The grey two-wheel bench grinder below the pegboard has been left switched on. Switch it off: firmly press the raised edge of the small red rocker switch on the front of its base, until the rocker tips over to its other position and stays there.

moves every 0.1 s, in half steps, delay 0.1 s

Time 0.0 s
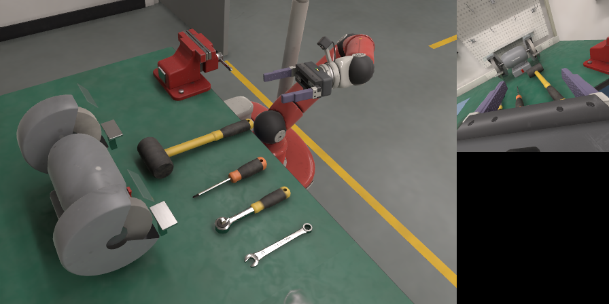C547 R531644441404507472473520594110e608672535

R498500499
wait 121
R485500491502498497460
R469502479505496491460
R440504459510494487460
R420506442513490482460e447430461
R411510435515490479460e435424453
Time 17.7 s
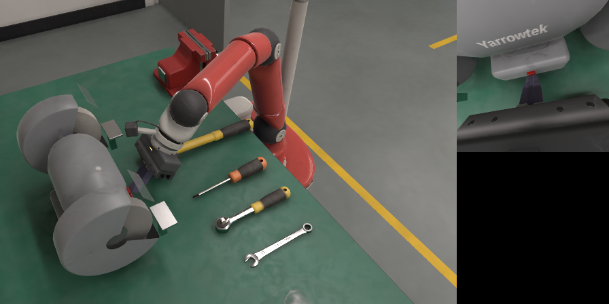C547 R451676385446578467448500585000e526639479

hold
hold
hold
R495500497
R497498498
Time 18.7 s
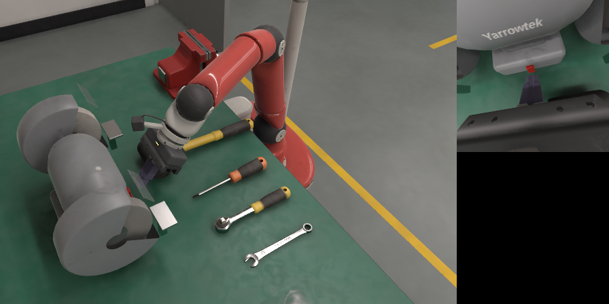C547 R456673388446578467448500585000e529638481

R564434541500500500540
R560426541500500500540
R551428535500500500540
R538446523500500500540
R522468513501500498540
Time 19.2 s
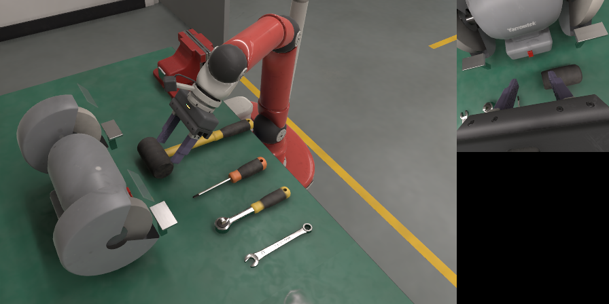C547 R472655397446577467448500585068e540635491

R509486505501500498535
hold
hold
hold
hold
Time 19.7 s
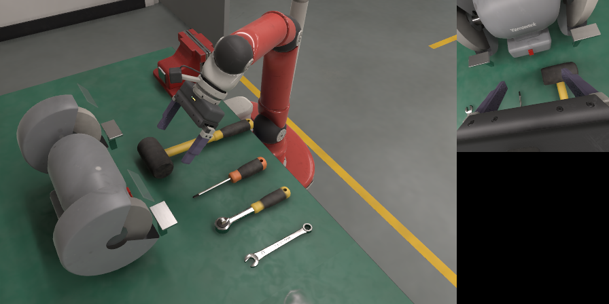C547 R474652398447578467448500585110e541635491

hold
R497500501
hold
hold
hold
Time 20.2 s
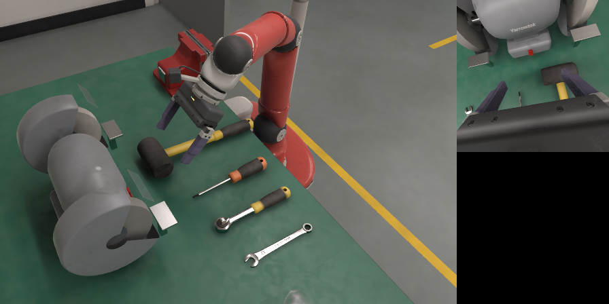C547 R473652398447578467448500585110e541635491

hold
hold
hold
hold
hold
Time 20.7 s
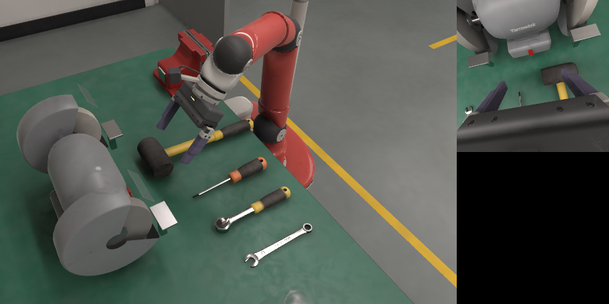C547 R474652398447578467448500585110e541635491

hold
hold
hold
hold
hold
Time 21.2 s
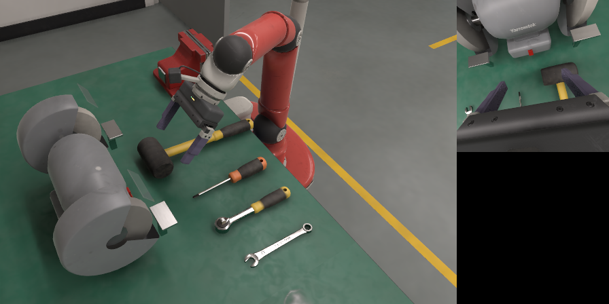C547 R474652398447578467448500585110e541635491

hold
hold
hold
hold
hold
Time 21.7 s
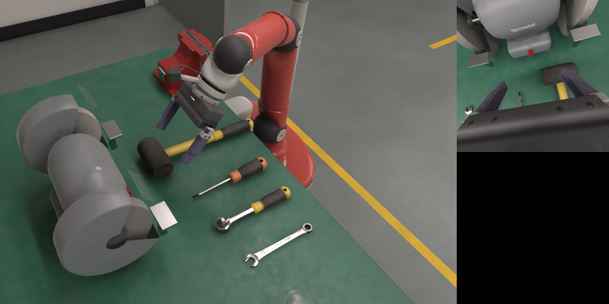C547 R474652398447578467448500585110e541635491

hold
hold
hold
hold
hold
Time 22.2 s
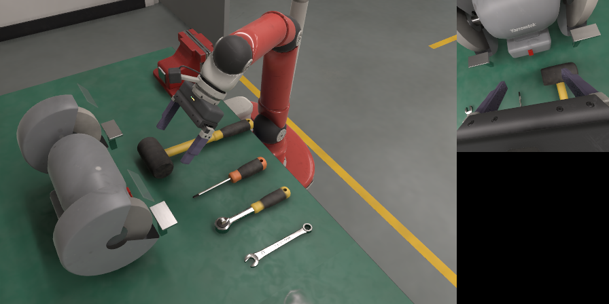C547 R474652398447578467448500585110e541635491

hold
hold
hold
hold
hold
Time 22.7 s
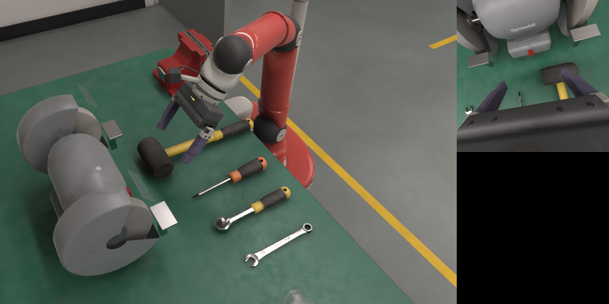C547 R474652398447578467448500585110e541635491

hold
hold
hold
hold
hold
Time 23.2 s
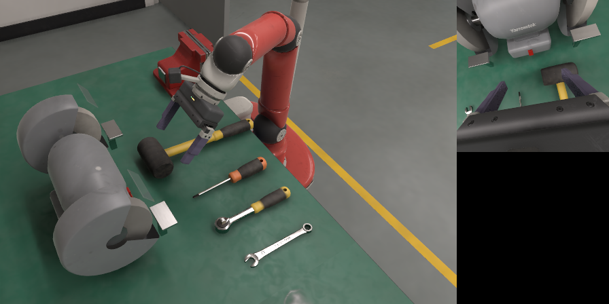C547 R474652398447578467448500585110e541635491

done
